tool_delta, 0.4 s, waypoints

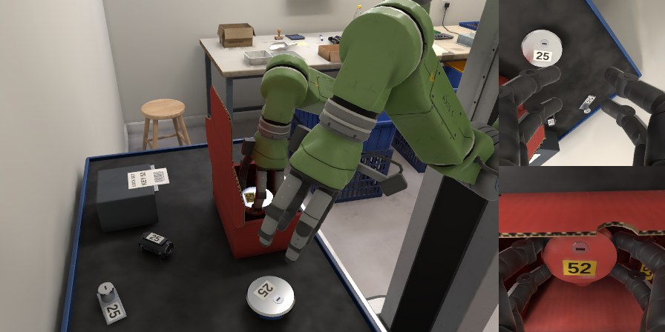R 23 475 632, -18 98 -5, 28 0 -96, 63, tips 19 -42 146, 18 38 146, -18 38 146, -18 -41 146. L 55 332 360, -36 92 -17, -42 -32 -85, 41, tips 18 29 147, 18 -29 147, -18 -29 146, -18 29 146. Base. Camera 518, 1 53 85, 100 -2 0

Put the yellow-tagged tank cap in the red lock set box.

R501500507500500500485t500516498i501475495m501475495r501526496 L500500500500500500499i500500500m500500500r500500500 B500500500
